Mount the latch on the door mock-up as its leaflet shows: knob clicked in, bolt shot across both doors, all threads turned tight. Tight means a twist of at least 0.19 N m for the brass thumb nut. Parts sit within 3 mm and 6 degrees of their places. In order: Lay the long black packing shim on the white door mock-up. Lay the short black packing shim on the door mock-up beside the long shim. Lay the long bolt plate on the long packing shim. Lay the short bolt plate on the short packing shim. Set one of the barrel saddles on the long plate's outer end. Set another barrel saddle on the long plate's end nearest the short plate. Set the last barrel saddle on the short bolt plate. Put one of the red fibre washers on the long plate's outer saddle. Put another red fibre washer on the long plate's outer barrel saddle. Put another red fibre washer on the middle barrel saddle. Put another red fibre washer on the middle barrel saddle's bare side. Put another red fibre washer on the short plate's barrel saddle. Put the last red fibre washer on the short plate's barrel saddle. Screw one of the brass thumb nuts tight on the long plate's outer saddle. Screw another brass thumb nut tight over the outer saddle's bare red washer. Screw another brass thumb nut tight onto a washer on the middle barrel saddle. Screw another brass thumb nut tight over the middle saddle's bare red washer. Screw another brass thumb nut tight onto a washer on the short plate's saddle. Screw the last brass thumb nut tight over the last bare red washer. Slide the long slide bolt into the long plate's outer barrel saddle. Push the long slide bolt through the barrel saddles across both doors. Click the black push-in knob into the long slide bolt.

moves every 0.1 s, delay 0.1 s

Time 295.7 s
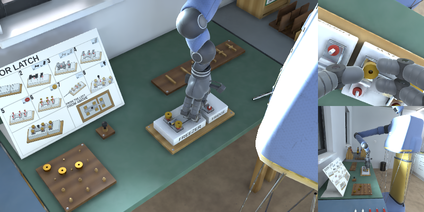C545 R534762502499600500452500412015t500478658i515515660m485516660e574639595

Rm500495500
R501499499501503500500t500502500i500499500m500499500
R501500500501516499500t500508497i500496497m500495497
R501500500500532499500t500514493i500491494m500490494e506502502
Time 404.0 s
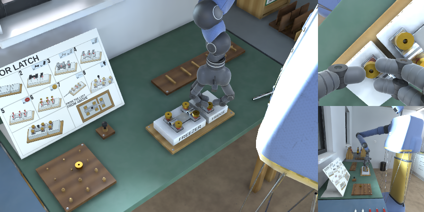C545 R547761513500600500405500531011t500481659i515515660m485515660e595638601

Rt500499500i500501500m500501500
Rt500497500i500503500m500503500
Rt500496500i500504500m500504500
Ri500506500m500505500
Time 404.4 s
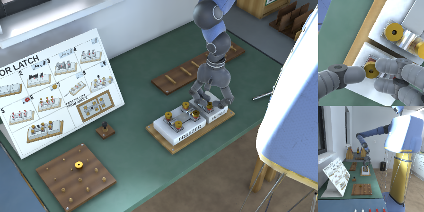C545 R547761512500600500410500544014t500479659i515516660m485516660e595638601

R501499499m500504500
hold
Ri500501500
R501499499
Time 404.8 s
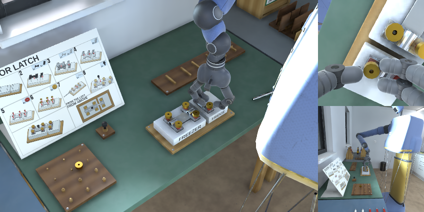C545 R547761512500600500410500544022t500477659i515521661m485521660e595638601

hold
R501499499t500501500
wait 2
R500499499500481500500e501495501
R500499499500461500500
R500498498501452500500
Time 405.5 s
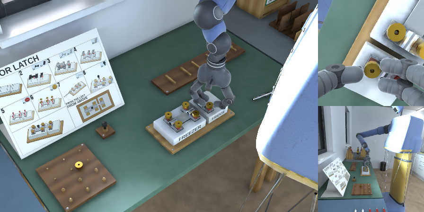C545 R547761513500600500404500527021t500478659i515521661m485521660e595637601

R500498498501451500500e499496501
R500499498500451500500
R500499499500452500500e502494502
R501499499500452500500
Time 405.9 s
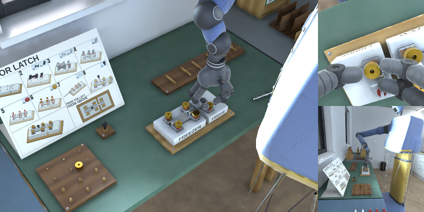C545 R547761512500600500410500457021t500478659i515521661m485521660e593636601

R500498499500451500500e501494502
R500499499500451500500
R500499499500451501500e501494500
R500499498501452501500
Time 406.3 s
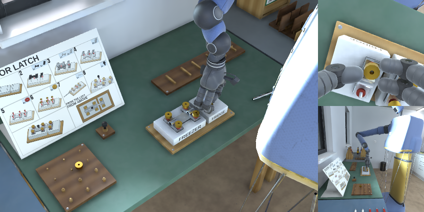C545 R547761513500600500460500408021t500478659i515521661m485521660e592634601

R500498498501452500500
R501499499500452500500e502496500
R500499499500452500500
R500499499500451500500
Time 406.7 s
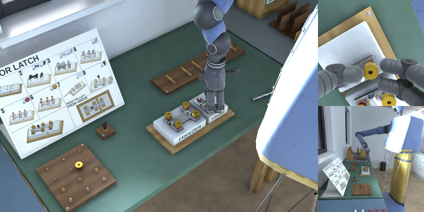C545 R547761513500600500529500404021t500478659i515521661m485521660e591632601

R500498499500451500500e500495500
R500498499501451500500
R501499498501452501500e500494501
R501499498500452500500
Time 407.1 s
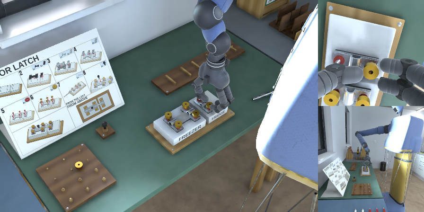C545 R547761513500600500585500447021t500478659i515521661m485521660e589630601

R500498499500451500500
R500499499500451500500e501495501
R500499498500452500500
R500499498500452500500
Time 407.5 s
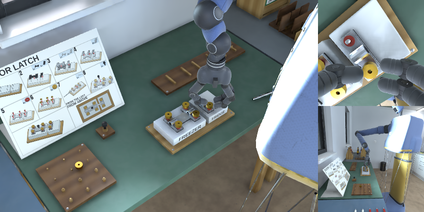C545 R547761513500600500599500515021t500478659i515521661m485521660e587628601

R501499498500451500500e501496501
R501499499500452501500
R501498499500452501500e501493500
R500498499501452500500
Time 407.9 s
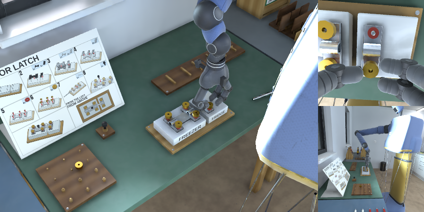C545 R547761513500600500566500576021t500478659i515521661m485521660e586626601

R499498498501452500500t500501499i500498499m500499499
R500499498500451500500t500503499i500497499m500497499e501495501
R501499499500451500500t500501499i500499499m500499499
R501499499500451500500t500502499i500498499m500498499
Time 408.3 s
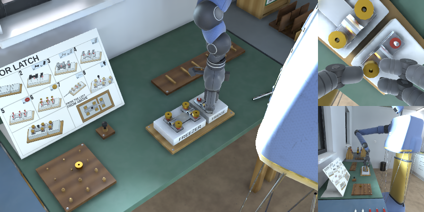C545 R547761512500600500500500600018t500479658i515520660m485520660e583624601

R501499499500453500500t500501500i500498500m500498500e500493501
R500499499500467500500t500504501i500496501m500496501
R499498498500486500500i500496501
Rt500499500i500495500m500496500
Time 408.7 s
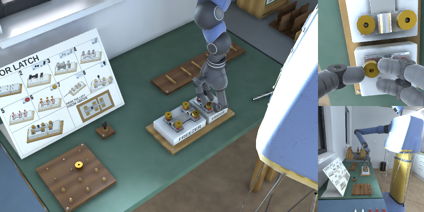C545 R547761512500600500447500585014t500481659i515517660m485517660e582622601

R500499499500501500500i500500499m500495500
R501499499500516500500i500500499m500495500
R501499499500535500500t500501500i500499499m500501500
R501499498500546500500t500503499i500497499m500500499
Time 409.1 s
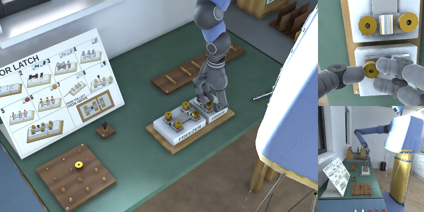C545 R547761513500600500461500592013t500480658i515517660m485513661e583623601

R500499498500549500500t500505498i500495498m500498498e507504501
R501499498500549500500t500506497i500494498m500496498
R500499498500549500500
R501499499500548500500e508504501
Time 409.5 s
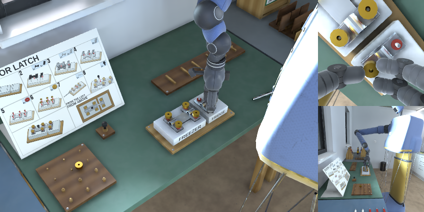C545 R547761512500600500530500595012t500480659i515516660m485514660e585626601

R501499499500548500500
R501499499500549499500t500507497
R501499499500549499500
R501499499500549500500e508504501
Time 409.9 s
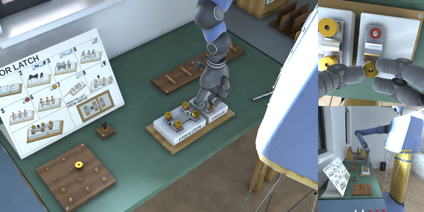C545 R547761512500600500585500553012t500480659i515516660m485513660e587628601

R501499499500548500500
R501499499500548500500
R501499500500549500500e508503501
R501500500500549499500
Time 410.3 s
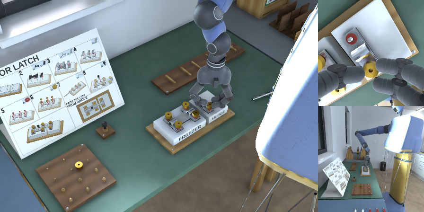C545 R547761512499600500599501485012t500480659i515515660m485513660e589630601

R502500499500549499500
R502499499500549500500e509505501
R502500500500549500500
R502500499500548500500
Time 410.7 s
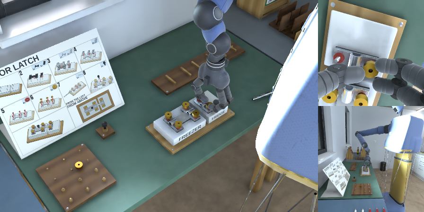C545 R546761512499600500564500423012t500480659i515515660m485513660e590632601

R502500499500548499500e508504502
R503500499500549499500
R503500499500549500500e508503501
R503500499500549500500
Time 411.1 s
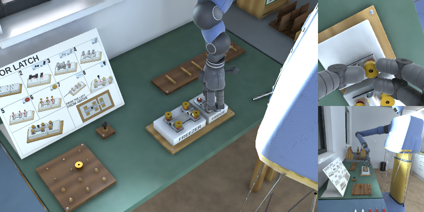C545 R546761513500600500499500400012t500480659i515515660m485514660e591633601

R503500499500548500500
R503500498500549500500e507503501
R503500498500549500500
R502500498499548500500
